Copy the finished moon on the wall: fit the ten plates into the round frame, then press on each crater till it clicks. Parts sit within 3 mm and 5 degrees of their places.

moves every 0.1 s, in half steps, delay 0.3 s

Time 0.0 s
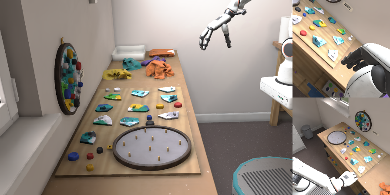C522 R602606706500600501401500485136t521485675i530648677m506649678r482650673l460647646e683506632

hold
Ri499500500m500498500
Ri497500500m500473498r500485502l500497502
Ri494500500m501437479r501441491l502469509
Ri493500499m502425446r502418458l509424494
Rm503449441r503434425l510416453
Rm502481460r502473443l505453435
Rm501496486r501495474l502489452
R500500498m500499491l500500485
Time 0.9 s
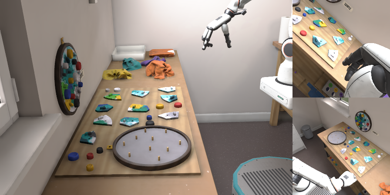C522 R602606706500600501401500485108t521484675i524647677m507581651r483584658l464604654e683506632

Ri500501500r501500493l501500494
R500500496t500506501i500496500
R497504492t500511501i500490500r500501496
R486516475500498500500t500513501i500488500
R470530452500494500500t500513500i500489500
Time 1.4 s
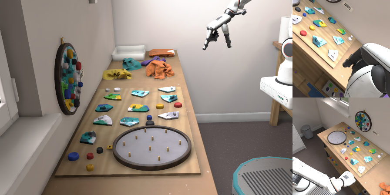C522 R602606706500600501401500485097t521484675i522643678m509562607r486556598l470554588e683506632

R456544429500492500500t500513500i500488500
R447554414500492500500t500512500i500489500
R445560408500492500500t500512500i500489500
R447560408500492502500t500511500i500488493
R456550421500494502500t500509497i500488487
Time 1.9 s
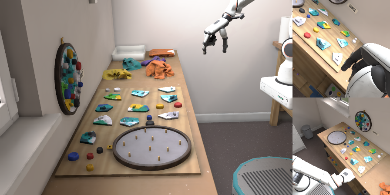C522 R596612696500600500402500481068t522504677i522625678m509562606r486557594l470555585e682506632

R465536441498496502500t500509492i501489480
R479520464498496504500t501510485i502490486
R491508483t500507487i502490493
R498502494t500504491i501492499
Rt501507492
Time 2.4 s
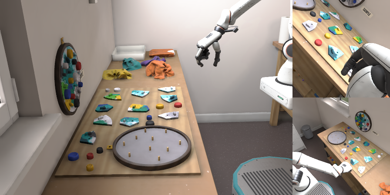C522 R583626675502600500403502475039t522522673i522604663m509562606r486557594l470555585e679506632

Rt502511495
Rt502510497
Rt499498502i500496499m500500499r500500499l500500499
Rt500496500i500499500m500501500l500501500
Rt500500499i500499500 B504500498
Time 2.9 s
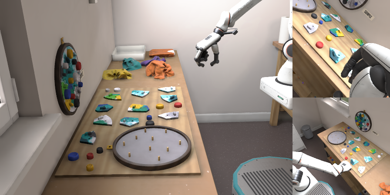C522 R581628673500600500403500474020t523536656i524593657m509561606r486557594l470555585e678506633

Rt501509496i501494497m500500498r500500498l500500498 B514500494
Rt501505499i500500499m500500501r500500501l500499500 B527500487
Ri500502500m500500501r500500501 B540500481
Rt500499501l501500501 B550499477
Ri500501501 B557499474
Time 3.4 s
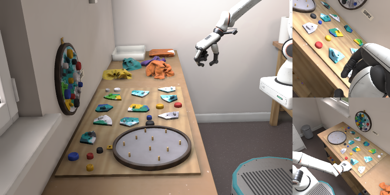C522 R580627673500600500403500475015t524540654i525590656m509562604r486557593l470556584e676506632

B561499472
B563499471
B559498472
B553498474
B546499478
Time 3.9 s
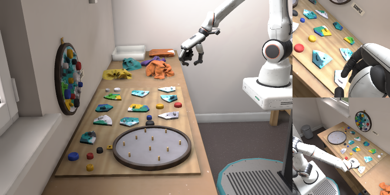C522 R557627681500600500401500484014t524542655i525592656m509562605r486557594l470555585e649506631

B535500484
B523500490
hold
hold
hold
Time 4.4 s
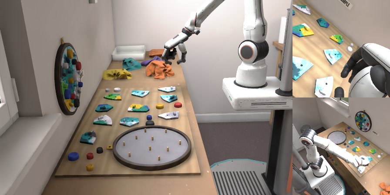C522 R534628690500600500400500492014t524542655i525592657m509562605r486557594l470555585e623506633

hold
hold
hold
hold
hold
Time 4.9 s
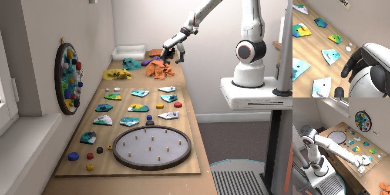C522 R533628691500600500400500493014t524542655i525592657m509562605r486557594l470555585e621506633

R500506500e500508500
R500520500e500522500
R502536498e500536500
R502546498e498542502
R500552500e496542504
R500548500e496542504
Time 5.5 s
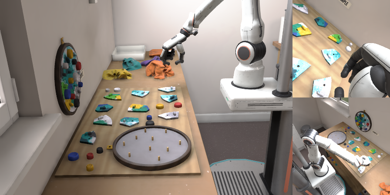C522 R533630691500600500400500493014t524542655i525592657m509562605r486557594l470555585e621508633

R500542500e500542500
R502536500e502542498
R502540500e502542498
R500540498e500542500
R500540498e500542500
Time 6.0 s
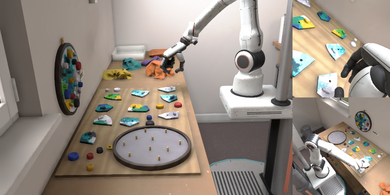C522 R533643691500600500400500493014t524542655i525592657m509562605r486557594l470555585e620520634

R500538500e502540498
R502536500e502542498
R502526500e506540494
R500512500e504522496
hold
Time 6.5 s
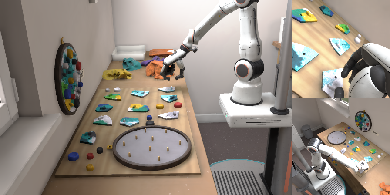C522 R533654691500600500400500493014t524542655i525592657m509562605r486557594l470555585e620531634

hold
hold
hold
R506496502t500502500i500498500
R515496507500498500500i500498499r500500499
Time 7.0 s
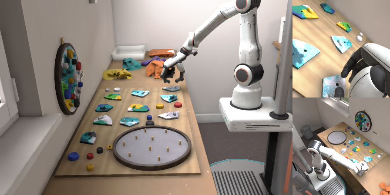C522 R533658691500600500400500493014t524542655i525592657m509562605r486557594l470555585e621536633

R525508512t501507498i501494498m500500497r500501497l500501497
R531522516500496500500t500501499i500498499m500500499r500500499l500500499
R523524512t500504498i500495498m500500497r500500498l500500498
R508514503t499497501i499502501m500500502r500500502l500500502
R502506498
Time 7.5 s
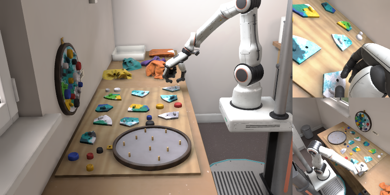C522 R537659693500600500400500492008t525546654i525588655m509562604r486557592l470556583e621536633

hold
R500500500
hold
hold
R500504500
R500508500502500500500
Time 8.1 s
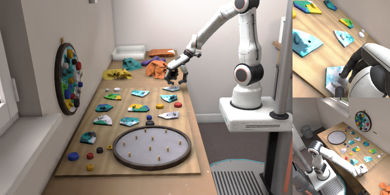C522 R539662694500600500400500491011t524544654i525590656m509561605r486557594l469556585e620537635

R502512500
R502510500
R500510500
R500510500
R502512500
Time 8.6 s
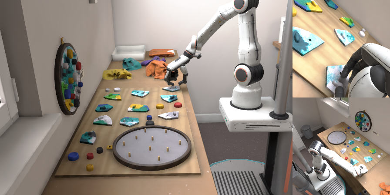C522 R539664694500600501400500491011t524544654i525590656m509561605r486557594l469556585e619537636

R502510500
R500510500
R500508500
R500506498
R500506498
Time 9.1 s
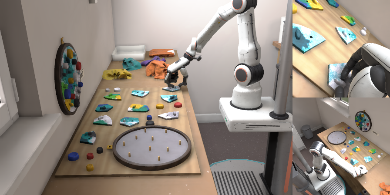C522 R539667694500600501400500491011t524544654i525590656m509561605r486557594l469556585e618537638

R500498500i500500501
R502498500
hold
hold
hold
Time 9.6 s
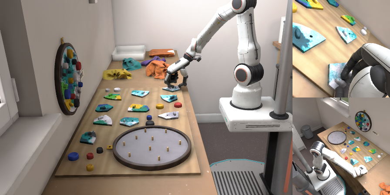C522 R539667695500600501400500491011t524543654i525590656m509561605r486557594l469556585e618537639

hold
R500500498t500502500i500498500
R500498498t500505500i500495500
hold
R502500500t500503500i500495500
Rt500502500i500495500
Rt500502500i500495500
Rt500503500i500495500
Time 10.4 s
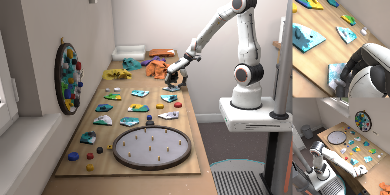C522 R539667694500600501400500491005t524547654i525586657m509561605r486557594l469556585e618537638

Rt500504500i500501500
Rt500501499i500498499
Rt501505497i501493497m500500497r500500497l501500497
Rt501509495i502488494m500499495r500500496
Rt502512495i503488494m500500495r500500496l501501496
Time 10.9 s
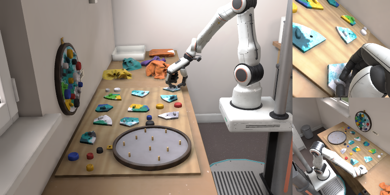C522 R539667694500600501400500491000t524550655i526581657m509561605r486557594l469556585e618537638

Ri502489494m500500496r500500497l502499497
hold
Rt501511495l501498498
R500500500l501499498
Rl501499498
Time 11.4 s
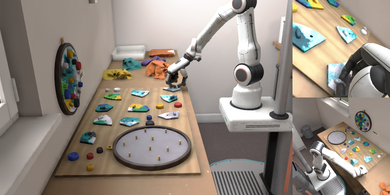C522 R539667694500600501400500491000t525551654i527579656m509561599r486557589l470556580e618537638

hold
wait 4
R500494498
R500486498
R500468496
R497452486
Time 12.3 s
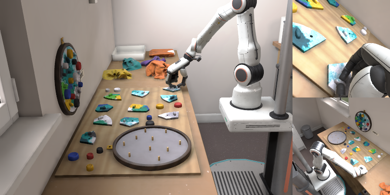C522 R539667695500600501400500491000t524551654i526579656m509561598r486557588l471554578e618537638

R486440453500502500500
R477440416
R471460390500502500500
R468484376500504500500
R466498374498504500500
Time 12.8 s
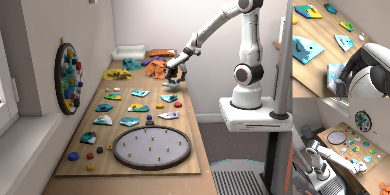C522 R537656687500600501400500492000t524551654i526579656m509561598r486557588l471554578e623536631

R466500376
R468500380498502502500
R471500384498504502500
R471498390
R472498398498502502500
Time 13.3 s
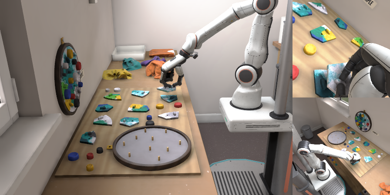C522 R528653655501600501400501495000t524551654i526579656m509561598r486557588l471554578e638537619

R475498406498502502500
R477500412
R477500414498502500500
R477500414
R475500410498502502500
